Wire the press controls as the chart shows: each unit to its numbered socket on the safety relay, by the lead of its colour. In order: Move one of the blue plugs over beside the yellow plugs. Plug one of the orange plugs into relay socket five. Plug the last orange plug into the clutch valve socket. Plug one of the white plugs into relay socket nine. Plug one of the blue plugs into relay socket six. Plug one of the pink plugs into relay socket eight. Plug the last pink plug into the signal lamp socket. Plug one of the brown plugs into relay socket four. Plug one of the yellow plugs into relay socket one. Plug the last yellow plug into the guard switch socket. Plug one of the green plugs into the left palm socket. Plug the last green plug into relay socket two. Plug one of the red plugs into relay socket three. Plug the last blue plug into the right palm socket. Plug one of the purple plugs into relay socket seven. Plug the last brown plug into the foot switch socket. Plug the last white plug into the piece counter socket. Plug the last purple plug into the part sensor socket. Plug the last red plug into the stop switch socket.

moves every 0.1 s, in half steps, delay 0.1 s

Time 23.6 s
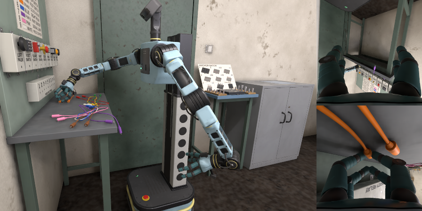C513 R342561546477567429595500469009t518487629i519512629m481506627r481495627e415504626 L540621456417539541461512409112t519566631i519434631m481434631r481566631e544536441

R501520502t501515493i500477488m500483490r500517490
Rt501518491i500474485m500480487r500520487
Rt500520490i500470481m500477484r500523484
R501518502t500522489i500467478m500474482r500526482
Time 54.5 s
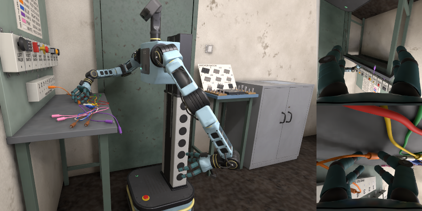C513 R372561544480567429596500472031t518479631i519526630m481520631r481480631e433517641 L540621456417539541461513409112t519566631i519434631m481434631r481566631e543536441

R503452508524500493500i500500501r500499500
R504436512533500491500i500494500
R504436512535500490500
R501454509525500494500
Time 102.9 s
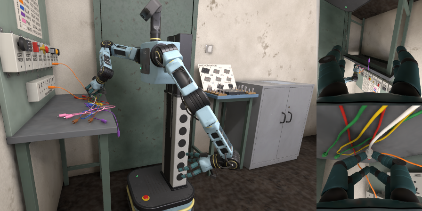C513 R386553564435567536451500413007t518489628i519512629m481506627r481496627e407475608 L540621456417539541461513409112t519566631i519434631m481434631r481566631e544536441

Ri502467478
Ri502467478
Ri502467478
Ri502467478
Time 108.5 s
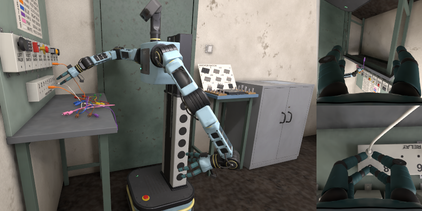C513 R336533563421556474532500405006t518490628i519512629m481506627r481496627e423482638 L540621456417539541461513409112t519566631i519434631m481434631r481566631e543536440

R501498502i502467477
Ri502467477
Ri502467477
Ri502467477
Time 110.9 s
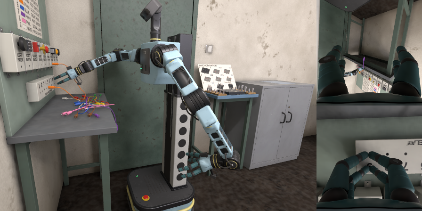C513 R333532562415543471532499405000t518491630i519506629m481507629r481493629e422486638 L540621456417539541461512409112t519566631i519434631m481434631r481566631e543536440

Rm500498500
Rt500499501i500504502m500504502r500496502
Rr500495502
Rt500491500i500512501m500514502r500487501
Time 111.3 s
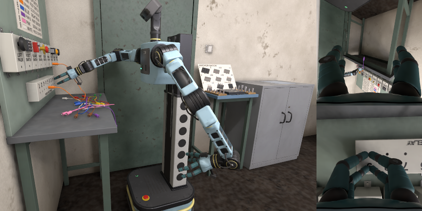C513 R333532562415543471532499405000t518491631i519506630m481507630r481493630e422486638 L540621456417539541461512409112t519566631i519434631m481434631r481566631e543536440

R496500501t500489500i500513500m500519502r500483501
Rm500520501r500482501
Rm500518501r500485500
Rm500514501r500490500
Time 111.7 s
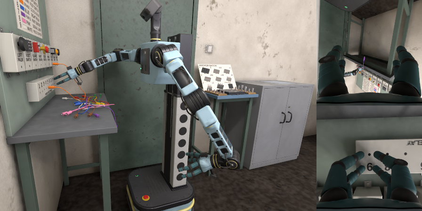C513 R333532562415543471532499405022t518481631i519518631m481518630r481480631e422486638 L540621456417539541461512409112t519566631i519434631m481434631r481566631e543536440

Rm500511501
Rm500508501r500498500
Rm500506502r500505500
Rr500507500
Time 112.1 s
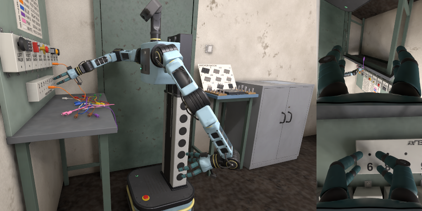C513 R333532562415543471532499405026t518479631i519521631m481526630r481471631e422486638 L540621456417539541461512409112t519566631i519434631m481434631r481566631e543536440

Rm500503502r500507500
R500498500500500497500m500503502r500505500
R516492506505500489500m500502502
R535484512508500480500m500501502
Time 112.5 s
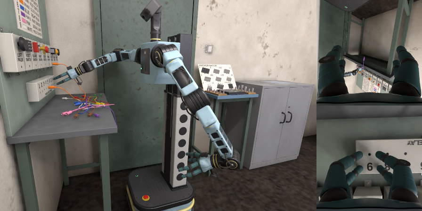C513 R333532562415543470532499405026t518479631i519521631m481525631r481478631e422486638 L540621456417539541461512409112t519566631i519434631m481434631r481566631e543536440

R553474519510500473500m500497500
R566460524511500468500m500494499
R578444528512500465500
R577440526512498465500m500496499
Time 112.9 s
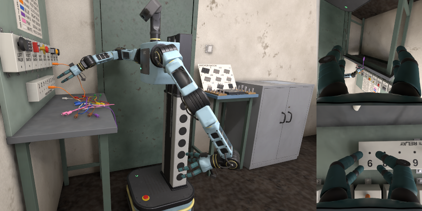C513 R341529565422556473532500405026t518479631i519521631m481525632r481479631e427483642 L540621456417539541461513409112t519566631i519434631m481434631r481566631e543536440

R555458515
R527480508505498487500
hold
R501498502
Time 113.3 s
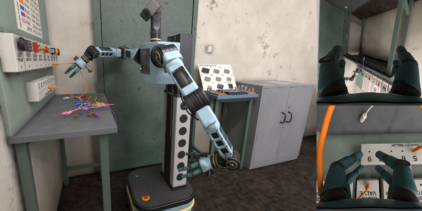C513 R351521569432569476533500406026t518479631i519521631m481522631r481479631e431482645 L540621456417539541461512409112t519566631i519434631m481434631r481566631e543536440

hold
hold
hold
hold
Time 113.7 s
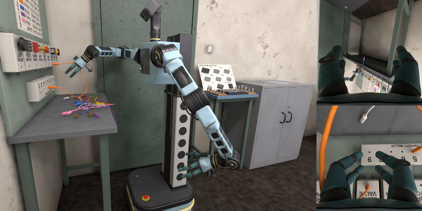C513 R351521569432570476533500406026t518479631i519521631m481522631r481479631e431481645 L540621456417539541461513409112t519566631i519434631m481434631r481566631e543536440

hold
R487538502501514492500
R473576504503526483500e458484461
R465604503503536476500
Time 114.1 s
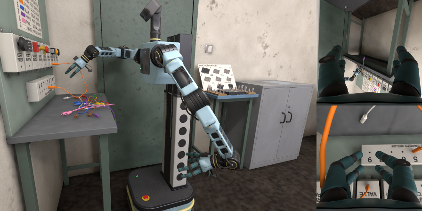C513 R351522569433571478531500405026t518479631i519521631m481522631r481479631e430481645 L540621456417539541461512409112t519566631i519434631m481434631r481566631e543536440

R463608504504538475500
R463610507504540475500
R466602507504538475500
R478570503503526483500
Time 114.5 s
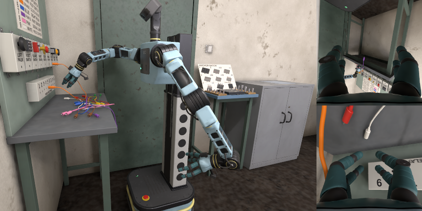C513 R344542570441581494509499400026t518479631i519521631m481521631r481479631e420479634 L540621456417539541461513409112t519566631i519434631m481434631r481566631e543536440

R491534501
hold
hold
R501500502
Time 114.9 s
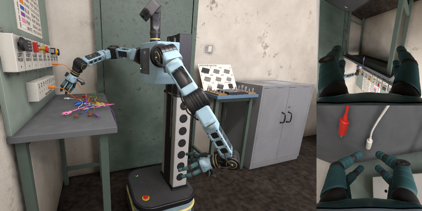C513 R341551570447585502497500400026t518479631i519521631m481521631r481479631e415481627 L540621456417539541461513409112t519566631i519434631m481434631r481566631e544536440

hold
hold
hold
R504510502501508512500
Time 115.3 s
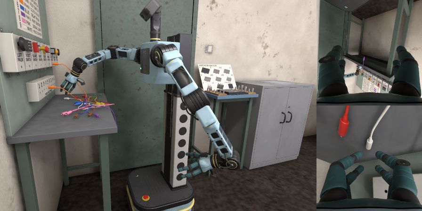C513 R341551570447585502497500400026t518479631i519521631m481521631r481479631e415481627 L540621456417539541461513409112t519566631i519434631m481434631r481566631e544536440

R504522502503514525500
R504530499503518535500
R503530498502518538500
R503530498502516530500
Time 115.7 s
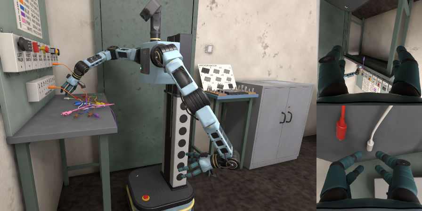C513 R341554571438578507490501400026t518479631i519521631m481521631r481479631e414483627 L540621456417539541461513409112t519566631i519434631m481434631r481566631e544536440

R504528499502512523500
R503526500
R503524500
hold
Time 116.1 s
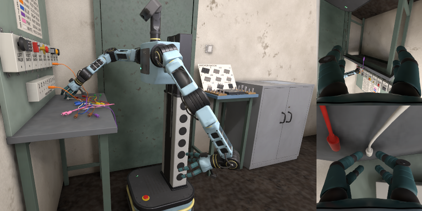C513 R341560570427567513482500402026t518479631i519521631m481521631r481479631e412487623 L540621456417539541461513409112t519566631i519434631m481434631r481566631e543536440

hold
hold
R501502502t501505500i500495500m500494500r500505500
R501498502t501506499i500494499m500493498r500506499
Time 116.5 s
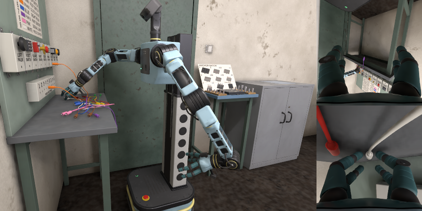C513 R341561570427567513482500402026t518479631i519521631m481521631r481479631e412487623 L540621456417539541461513409112t519566631i519434631m481434631r481566631e544536440

Rt500515495i500478492m500478491r500521492
R500500500t500524488i500466481m500466480r500534481
R501506502t500524487i500465478m500466478r500534478
R503512500t500518492i500474486m500481490r500519490
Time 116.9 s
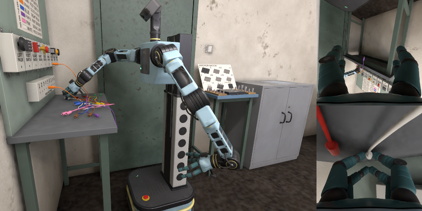C513 R341561570427567513482500402009t518487629i519512629m481505626r481495626e412487623 L540621456417539541461513409112t519566631i519434631m481434631r481566631e544536440

R503514500t500511496i500482492m500490496r500510495
R503518500500500500500
R501518502t500513495i500479490m500486493r500514493
R501520502t501516493i500475487m500482490r500518490
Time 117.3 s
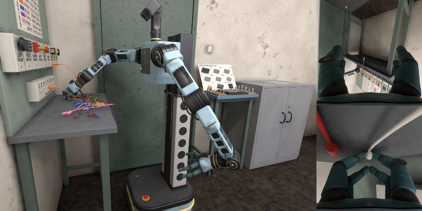C513 R341561570426566513482499402009t518487629i519512629m481505627r481494627e412488623 L540621456417539541461512409112t519566631i519434631m481434631r481566631e544536440

Rt501519491i500472484m500479487r500521487
R501516502t501521489i500469481m500477484r500524484
R501502502t501522488i500468479m500475482r500525482
R501482502t501523488i500467479r500526482
R503464500
R507448495500496500500t500520491i500470482m500478486r500523485
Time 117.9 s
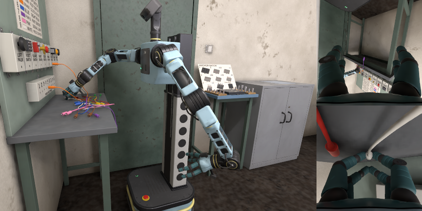C513 R341561570427567513482500402008t519488629i519512629m481504626r481495627e412488623 L540621456417539541461513409112t519566631i519434631m481434631r481566631e544536440

R524444478500478500500t499514494i500477488m500485492r500515491
R540444457500458500500t499508498i500485494m500493497r500507497
R546440443500446500500t500510497i500483493m500491496r500509496
R544436437500444500500t500513495i500479490m500487493r500513493
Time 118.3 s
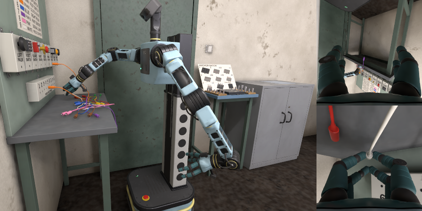C513 R345551566426567505494500400009t518488629i519513629m481505627r481494627e415485628 L540621456417539541461513409112t519566631i519434631m481434631r481566631e544536440

R537428435500446500500t500516492i500475486m500483490r500517490
R529428438498452501500t500518491i500471483m500480487r500521487
R518448456498468501500t500520489i500468480m500477484r500524484
Rt500522488i500465477m500475482r500526482
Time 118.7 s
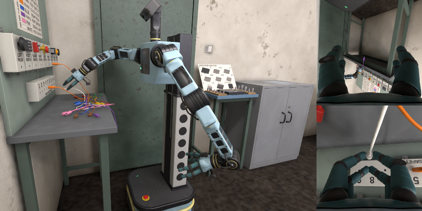C513 R351539555428567481526500403009t518488629i519513630m481505627r481494627e419481633 L540621456417539541461513409112t519566631i519434631m481434631r481566631e544536440

R503492493t500520490i500468480m500478485r500523485
R502498499500498500500t500514494i500476487m500485491r500516491
Rt501508497i500484493m500493497r500507496
hold
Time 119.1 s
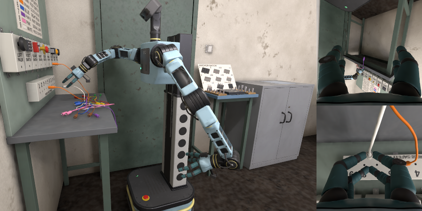C513 R352536551430567476532500405009t518488629i519513630m481505627r481494627e419480634 L540621456417539541461513409112t519566631i519434631m481434631r481566631e543536440

R498498504r500508496
R487498519498500501500
R472498537
R463498548498500504500e519504523
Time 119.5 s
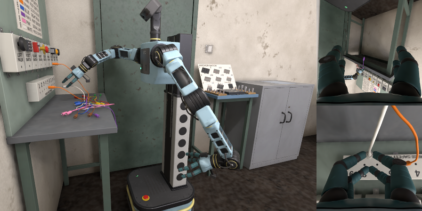C513 R351536552430567475533500405010t519487630i519513630m481505627r481494628e420481634 L540621456417539541461513409112t519566631i519434631m481434631r481566631e543536440

R461498552e519500521
R459498553499500506500
R461496549
R473496534t500510496m500491496r500510496
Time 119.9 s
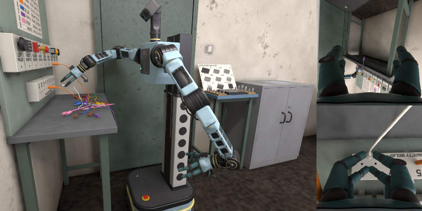C513 R344536561428565475533499406010t519488630i519513630m481505627r481494628e423481638 L540621456417539541461512409112t519566631i519434631m481434631r481566631e543536440

hold
hold
hold
hold
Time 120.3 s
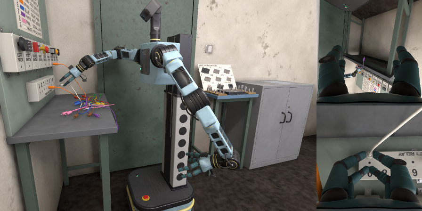C513 R341536565428564475533500406010t519488630i519513630m481505628r481494628e424482639 L540621456417539541461512409112t519566631i519434631m481434631r481566631e543536439

hold
hold
hold
hold
